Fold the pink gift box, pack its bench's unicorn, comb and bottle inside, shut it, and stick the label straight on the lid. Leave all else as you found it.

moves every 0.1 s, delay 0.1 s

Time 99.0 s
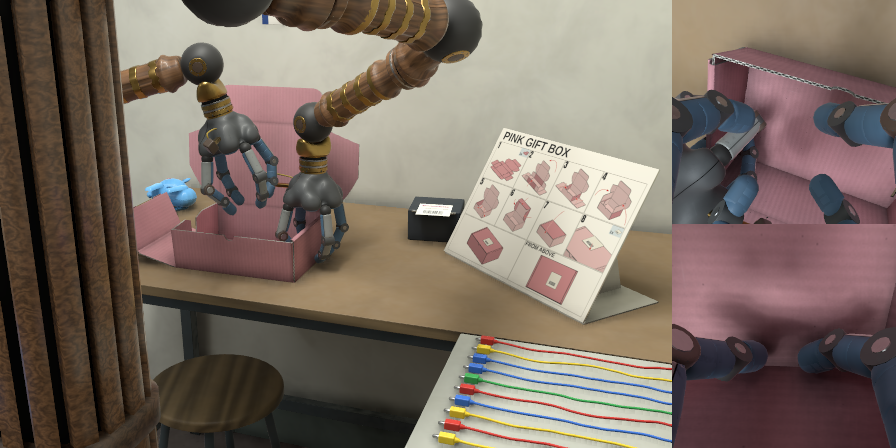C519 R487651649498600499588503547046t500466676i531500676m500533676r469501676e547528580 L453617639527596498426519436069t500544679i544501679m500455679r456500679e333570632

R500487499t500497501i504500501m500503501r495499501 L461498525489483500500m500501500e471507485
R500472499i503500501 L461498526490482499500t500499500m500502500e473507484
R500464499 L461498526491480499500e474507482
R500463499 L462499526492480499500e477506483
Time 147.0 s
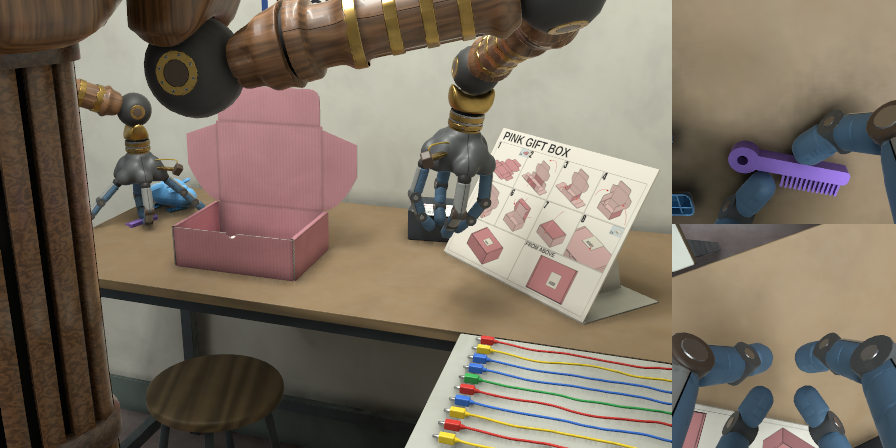C519 R550615591485598510488488598031t500474679i525500679m500525678r474500678e567509486 L378657720500600500542500409024t500521663i646500658m500478663r354500657e298545667

Lt500495500m500506500
Lt500495500
Lt500495500m500506500
Lt500499499m500502498
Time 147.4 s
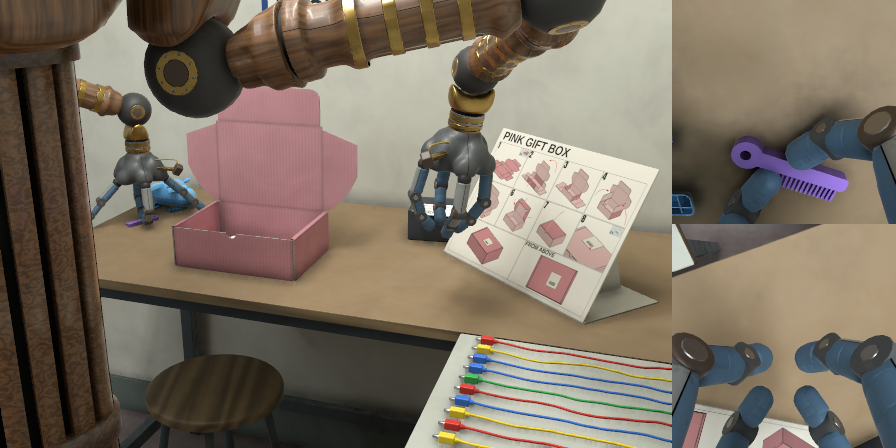C519 R550615591485598510488488598031t500474679i525500679m500525678r474500678e567509486 L378657720500600500542500409012t500515663i646500658m500484664r354500657e298545667

L500500499t500498497i497500502m500505495r504500504
Lt500496495i493500506m500508493r507500506
Li492500506m500507495r507500506
Li492500506r508500506
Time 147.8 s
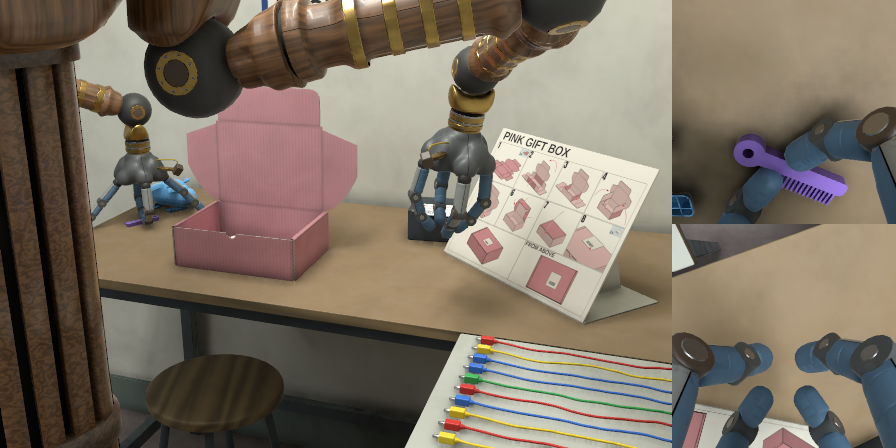C519 R550615591485598510488488598031t500474679i525500679m500525678r474500678e567509486 L378657720500600500542500409010t500515662i643500660m500485662r357500660e298545667

Lt500496498i492500506m499505497r508500506
Li492500505r508500506
L500500499i492500505r508500506
Lt500498499i492500505m500504498r508500505
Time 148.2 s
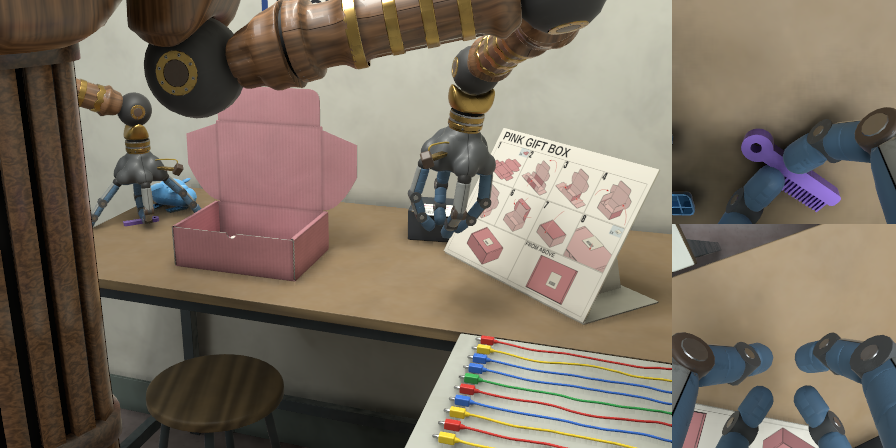C519 R550615591485598510488488598031t500474679i525500679m500525678r474500678e567509486 L378656720500600500542500409007t500513661i634500667m500487661r364500666e298545667

Li492500505m500502499
hold
L500498499m500503499r507500505
L499496499i492500505r508500505
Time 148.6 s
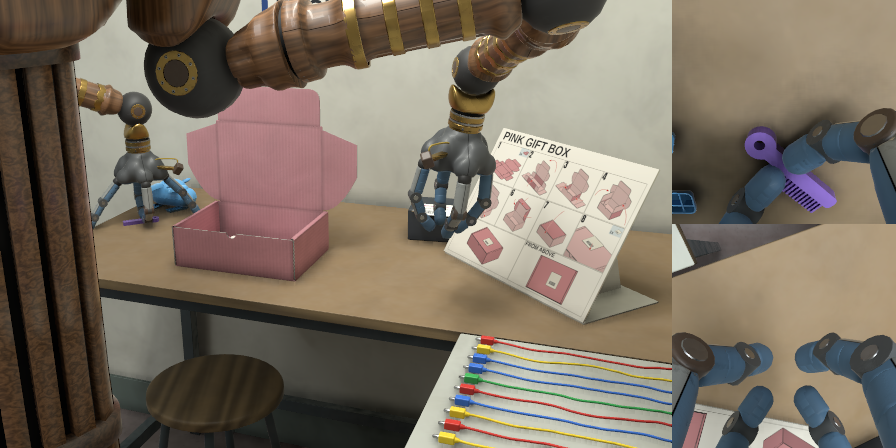C519 R550615591485598510488488598031t500474679i525500679m500525678r474500678e567509486 L379656720500600500542500409006t500513661i630500669m500487661r367500668e298544667

L499492499t500497499i492500504m500504498r508500505
L500487499t500497498i492500504m500505497
L498474495t500498499m500503498r505500503
L493457489500502500500t500499499i501500500m501502499r502500501e488472493
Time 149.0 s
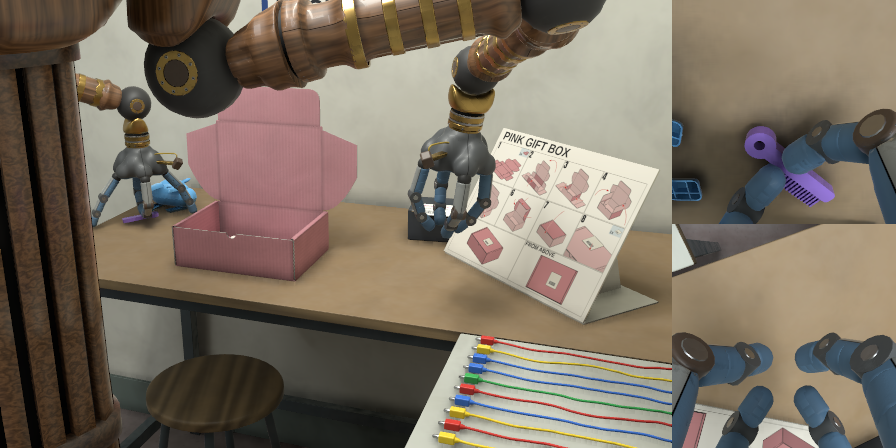C519 R550615591485598510488488598031t500474679i525500679m500525678r474500678e567509486 L378652720500600500542500409006t500512662i621500674m500487662r375500673e297543666

L483451478500504501500i505500498r499500499e480465486
L474459464500506501500t500498499i506500497e472467476
L469469455500508501500i502500499m500503498r499500499e468473469
L468474450499509501500i498500501m500504497r502500501e468476465
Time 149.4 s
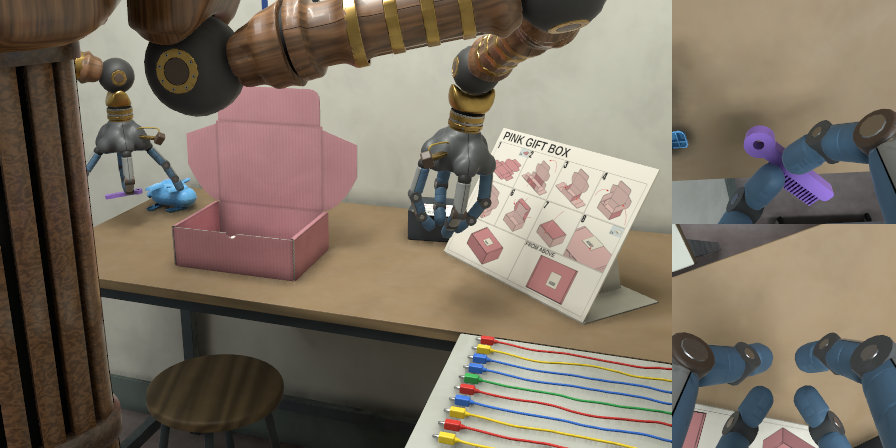C519 R550615591485598510488488598031t500474679i525500679m500525678r474500678e567508486 L370633708499600501535501407006t500512662i625500673m501487663r375500673e288529659

L484478450499510501500t500497498i495500503m500505496r505500503e478479474
L511484451499511501500i494500503m500506496r506500503e496486494
L536491458498511502500i495500503r506500503e517495519
L551498467498510502500t500496497i496500502e533503536
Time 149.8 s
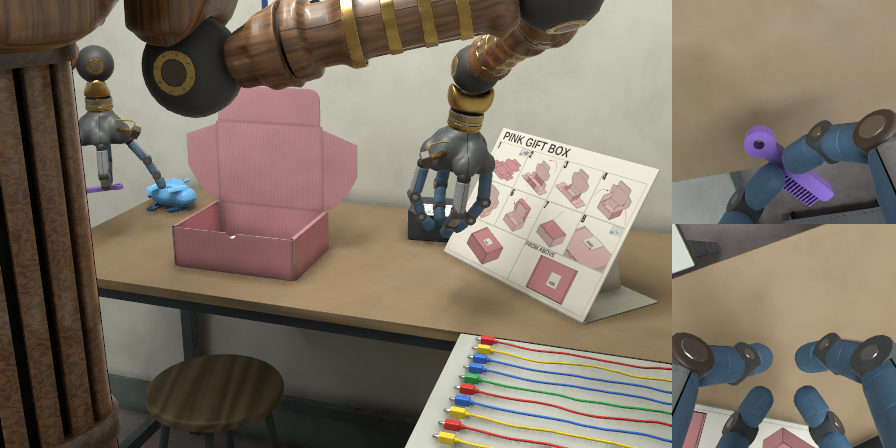C519 R549615591485598510488488598031t500474679i525500679m500525678r474500678e567509486 L369625687498600501521502402006t500512662i620500675m501487662r380500675e278520648

L559501473499509501500i497500501r503500501e543507543
L559501475499509501500t500497498i499500500m500504497r501500500e550509544
L558501475499509500500t500498499i503500498m499503498r497500498e553510541
L558501474500508500500i506500497r494500497e558510539
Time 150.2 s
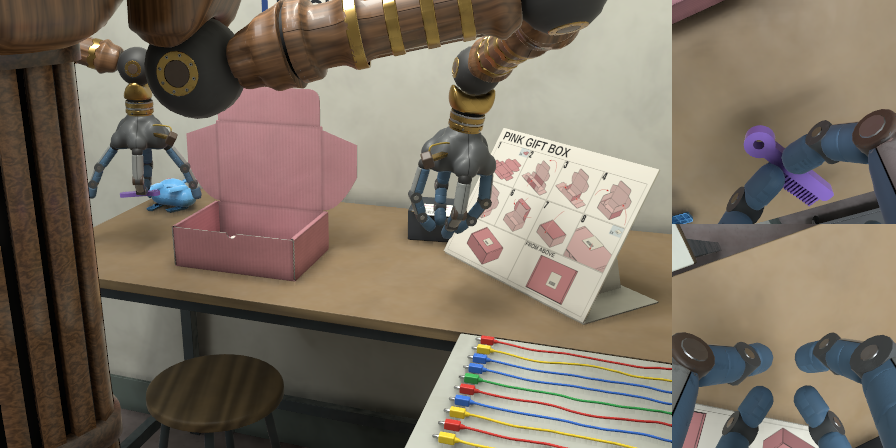C519 R550615591485598510488488598031t500474679i525500679m500525678r474500678e567509486 L394625677496600501507501400006t500512662i617500676m501487663r384500676e295522665

L559501474500508500500i508500496m500502499r491500496e562511536
L559501475500509500500i508500496r492500496
L559501476500509500500r494500497
L558501476500509500500i504500497m499503498r496500497e568509522
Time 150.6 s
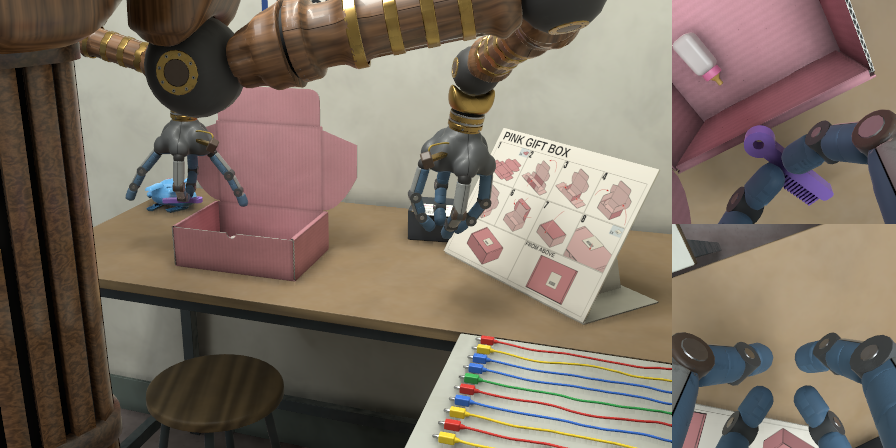C519 R550615591485598510488488598031t500474679i525500679m500525678r474500678e567509486 L420626666495600501494501400006t500512662i626500672m501487663r374500672e321526681

L558501475500508500500i503500498r497500498e571508517
L558501475500508500500i503500498r497500498e569511512
L558501475500509500500e569510507
L557501476500509500500m500503498e568509502
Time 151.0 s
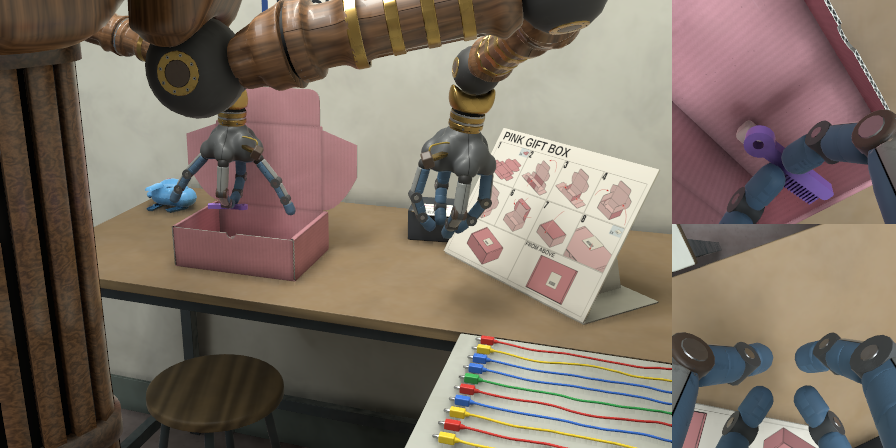C519 R550615591485598510488488598031t500474679i525500679m500525678r474500678e567508486 L446627656494600502481501402006t500512662i629500670m500487663r371500670e352530689

L557501476500508500500e568507497
L557501476500508500500i499500501m500504497r501500501e565508493
L544500481500507499500t500497498i496500502m500505497r504500502e549506492
L520500491i493500504r507500504e523505495
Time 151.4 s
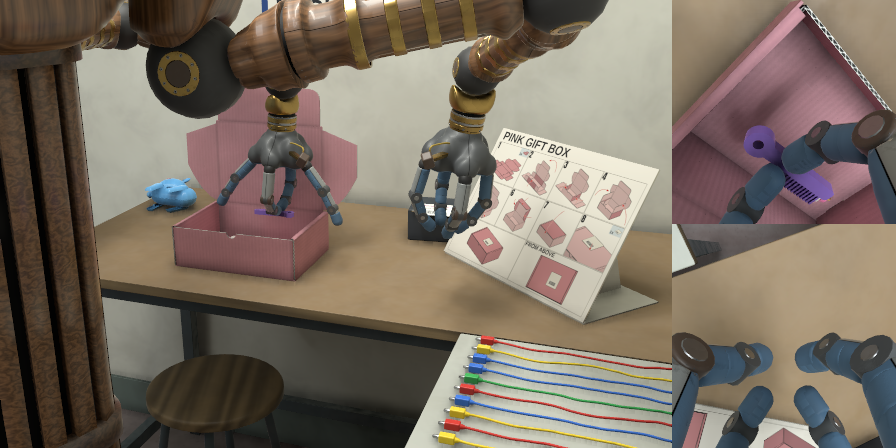C519 R550615591485598510488488598031t500474679i525500679m500525678r474500678e567508486 L472628646492600502469500405005t500512662i630500670m500487663r370500670e382533689

L502499499500501499500i492500504m500506496r508500505
Li493500504r507500504
Lt500498499i497500502m501503498r503500502
Li503500499r497500498
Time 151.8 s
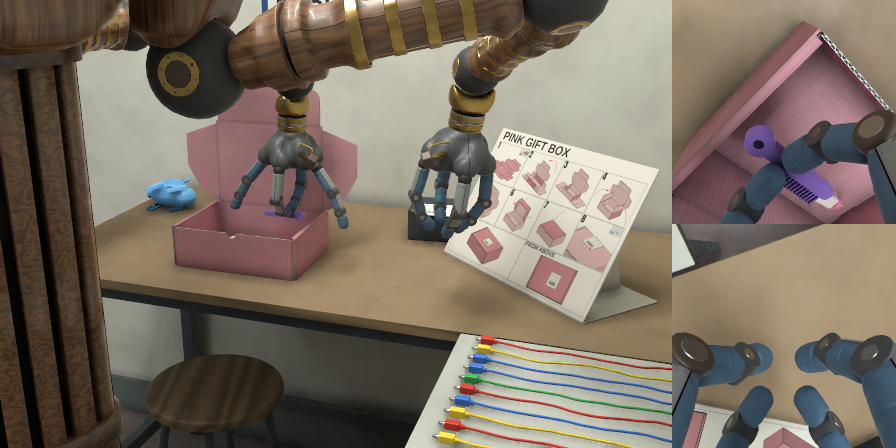C519 R550615591485598510488488598031t500474679i525500679m500525678r474500678e567508486 L474628646493600502467500406005t500512662i621500674m500487663r379500675e388534687

Li507500496r494500496
L499500500i507500496r493500496
Li505500497r494500497
L498500501
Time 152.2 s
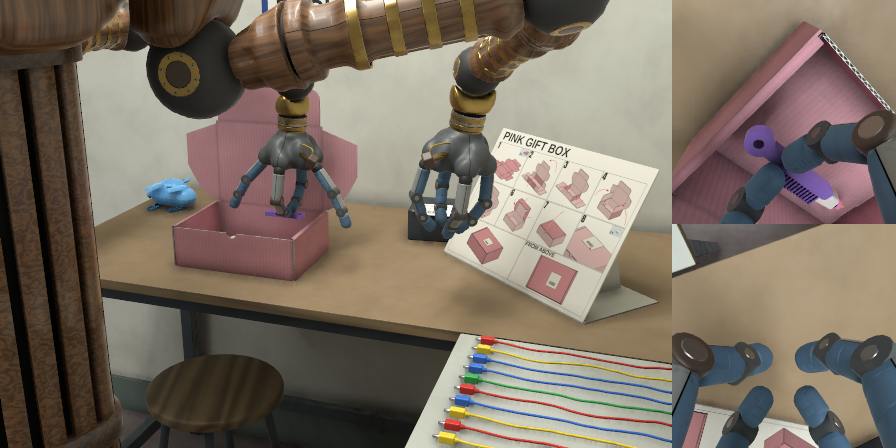C519 R550615591485598510488488598031t500474679i525500679m500525678r474500678e567509486 L475628646493600503467500406005t500512663i627500671m500487663r373500671e388534688

Li502500499r498500499
hold
L498502501
L495515506
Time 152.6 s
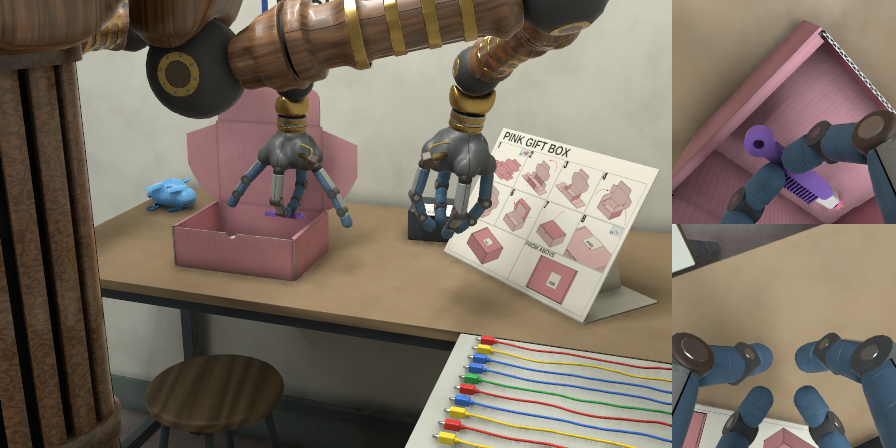C519 R550615591485598510488488598031t500474679i525500679m500525678r474500678e567508486 L475628646493600503467500406005t500512663i630500670m500487663r370500670e388534688

L492529511
L493537509
L496538505t500498498
L498536501i499500500m501504498r501500501e504522498
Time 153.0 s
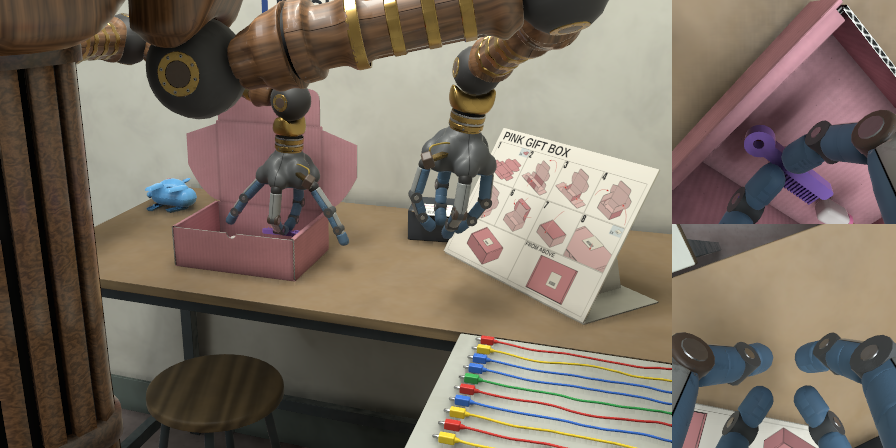C519 R550615591485598510488488598031t500474679i525500679m500525678r474500678e567508486 L472641649493600502467500406005t500512663i630500670m500487663r370500670e385541688

L499531499t500497498i496500502m501505497r504500502e505517498
L499523499t500498498i495500503m501504497
L499516500i497500502m501503498r502500501
L498510500t500499499i501500500m500501499r498500499
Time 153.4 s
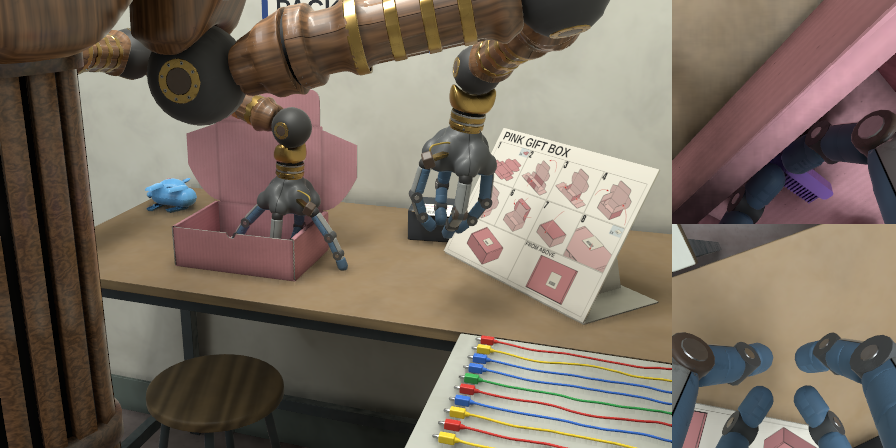C519 R550615591485598510488488598031t500474679i525500679m500525678r474500678e566509486 L473654649493600502467500406005t500512662i628500671m500487663r374500672e387549687

Lt500501500i501500500m500499500r497500498
Lt500502500m500498500
Lt500502500i499500500m500497501
Lt500503500i497500502m500496500r499500500
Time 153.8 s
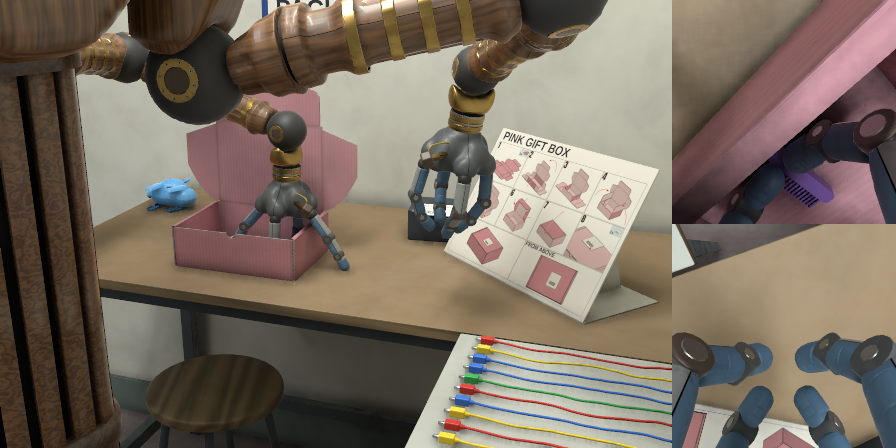C519 R550615591485598510488488598031t500474679i525500679m500525678r474500678e567509486 L472655650496600502467500406007t500513662i632500668m500487663r371500670e384551687

Lt500506500i500500499m500493501r496500498
Lt500510501i506500496m500487501r491500494
Li509500493m500490500r488500491
Lt500505500i512500491m500495500r489500491
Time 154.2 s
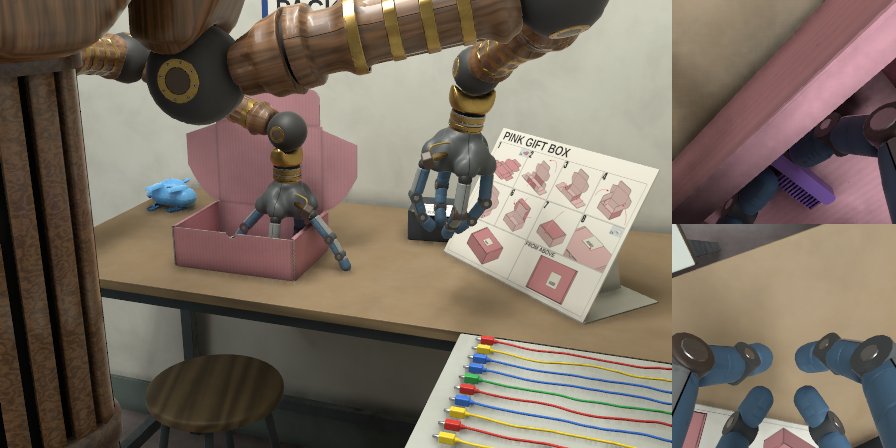C519 R550615591485598510488488598031t500474679i525500679m500525678r474500678e567509486 L472655650496600502467500406024t500522663i637500665m500478663r365500666e384551687

Li511500491r492500494
Li508500493r495500496
Li501500499
Li498500502
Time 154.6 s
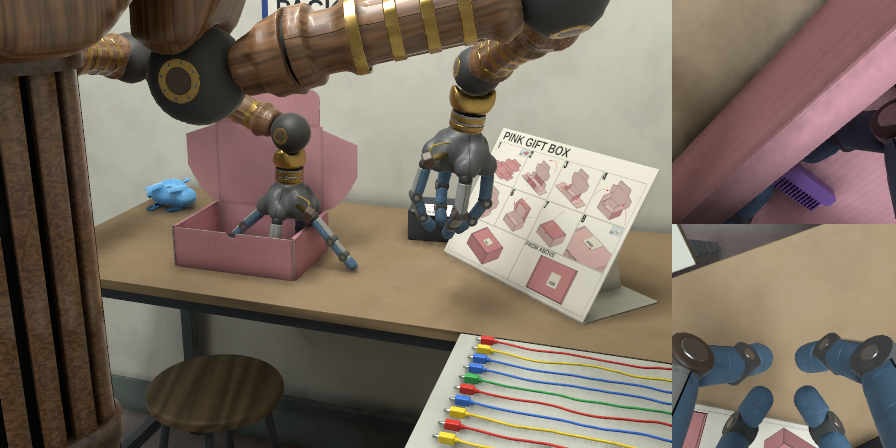C519 R550615591485598510488488598031t500474679i525500679m500525678r474500678e567509486 L473656649493600502467500406030t500524663i649500655m500475663r354500658e386551687

hold
hold
hold
L499472500e499485502
L498445499e496470504
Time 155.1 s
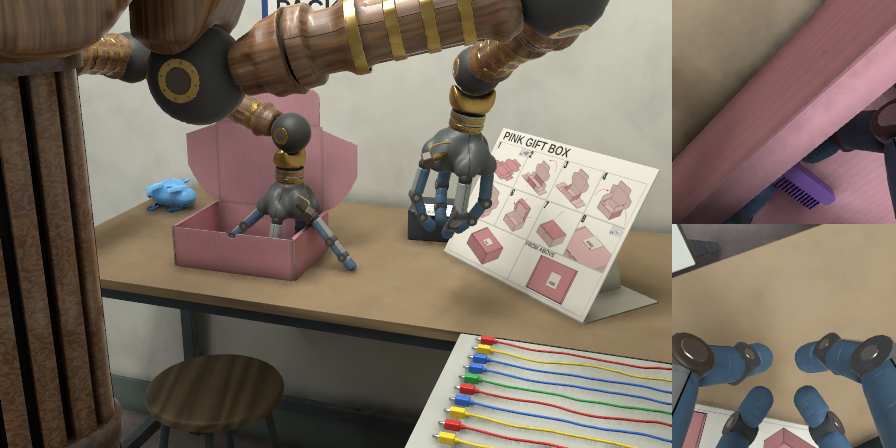C519 R550615591485598510488488598031t500474679i525500679m500525678r474500678e567509486 L472656650493600503467500406030t500524663i646500657m500475663r354500658e387551687

L497435495e495464504
L492441492e493466504
L474459500499502499500e472476505
L454480511499505499500e451485506
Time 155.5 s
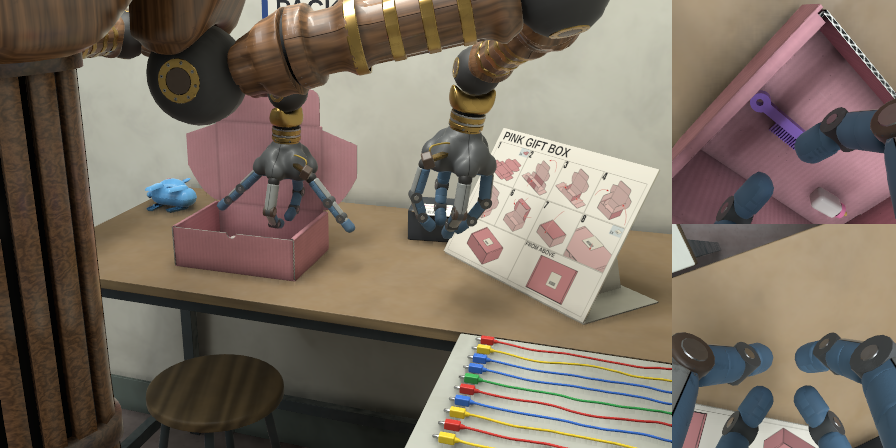C519 R550615591485598510488488598031t500474679i525500679m500525678r474500678e566510486 L471631648494600503467501406030t500524663i646500657m500475663r354500658e384536688

L443490517499506499500e437489505
L442491517499506499500e435491501
L444490516500506499500e434490497
L445491515500506499500e434489492
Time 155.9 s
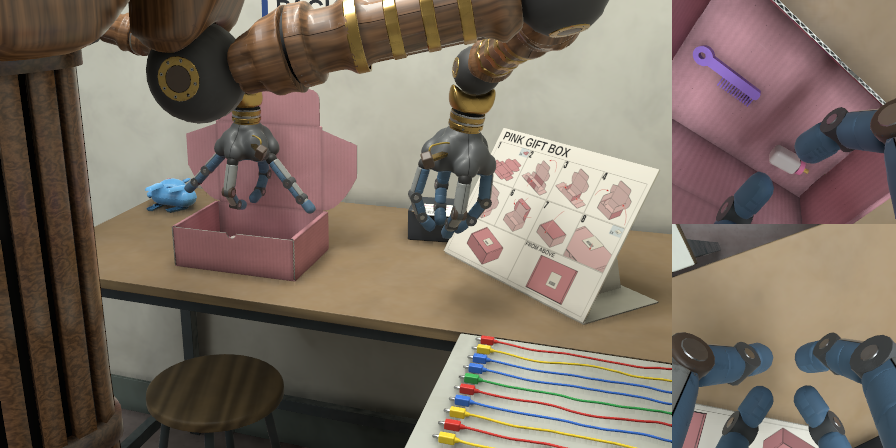C519 R550615591485598510488488598031t500474679i525500679m500525678r474500678e567509486 L449625653497600502459501409030t500524663i646500657m500475663r354500658e358530690

L445491515499506499500e435489486
L445490516499506499500e434488481
L444493516500508498500e432489475
L443495515500511498500e432491470
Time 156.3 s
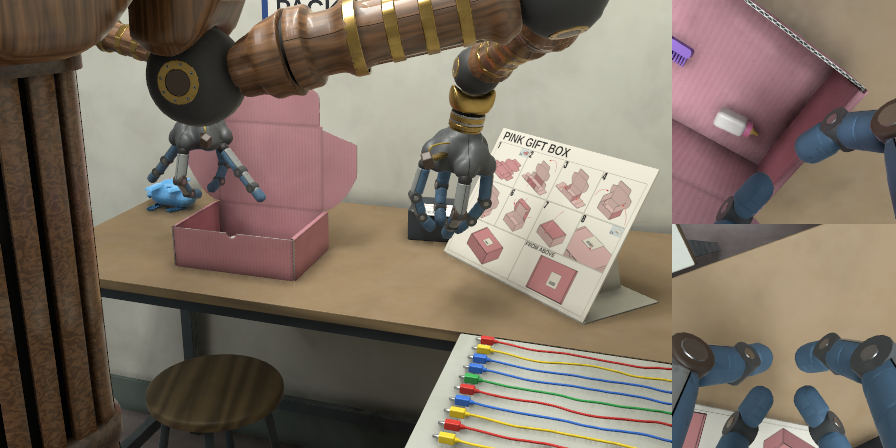C519 R550615591485598510488488598031t500474679i525500679m500525678r474500678e566510486 L426621660500600502451502413030t500524663i646500657m500475663r354500658e327525683

L444498514499514497500e433494464
L446500513499516496500e434497458
L446503512499519495500e437500452
L447504512499521494500e442501448
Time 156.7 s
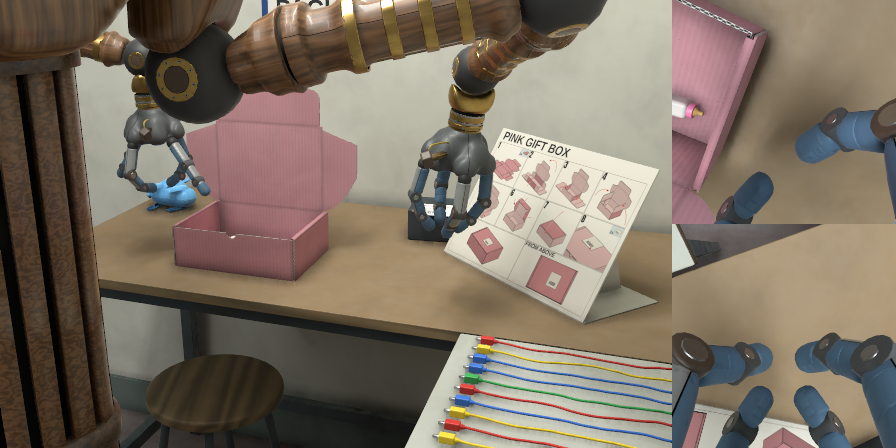C519 R550615591485598510488488598031t500474679i525500679m500525678r474500678e567509486 L401620666506600500434504425030t500524663i646500657m500475663r354500658e296522665

L448504511499522494500e449502447
L450504510499521494500e459503450
L462503508500516496500
L482502504
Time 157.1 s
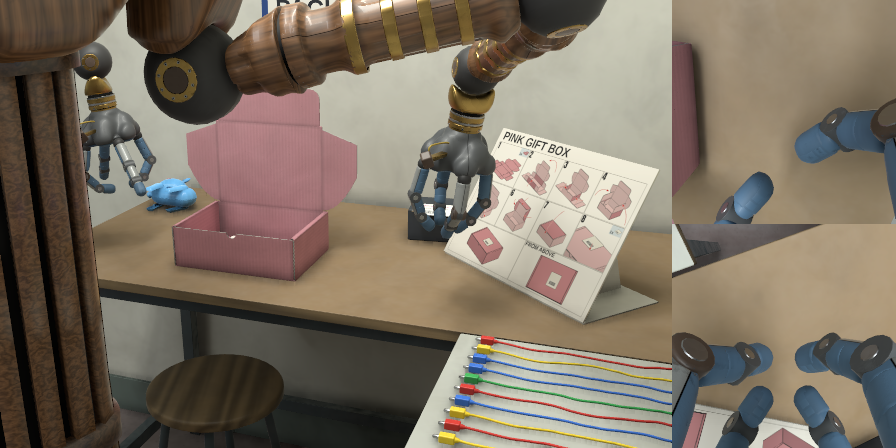C519 R550615591485598510488488598031t500474679i525500679m500525678r474500678e567510486 L379621670515599495414511450030t500524663i646500657m500475663r354500658e273523641

L497501500500502500500
hold
hold
hold
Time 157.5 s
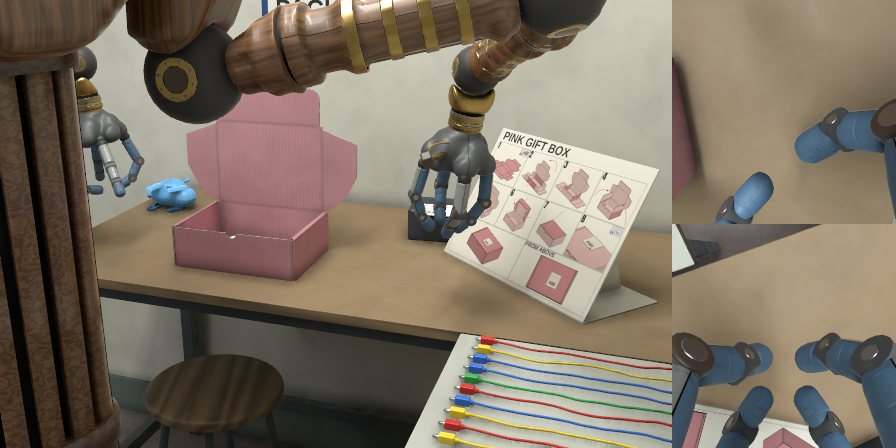C519 R550615591485598510488488598031t500474679i525500679m500525678r474500678e567510486 L374622671517598494411513456030t500525663i646500657m500475663r354500658e270524636

hold
hold
L500498498
hold
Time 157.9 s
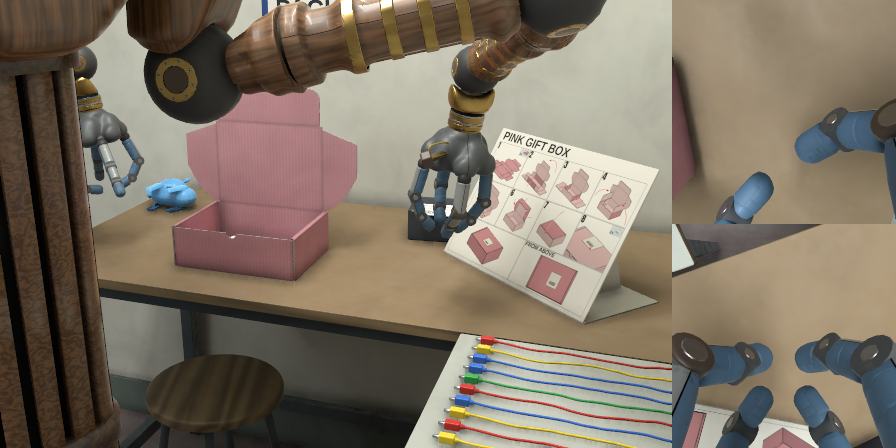C519 R550615591485598510488488598031t500474679i525500679m500525678r474500678e567509486 L374622671517598494411513456030t500525663i646500657m500475663r354500658e270524636

hold
hold
Lt500504503i498500501m500497502r502500501
Lt500521513i490500508m500479513r510500508
Lt500549520i478500515m500453519r522500515
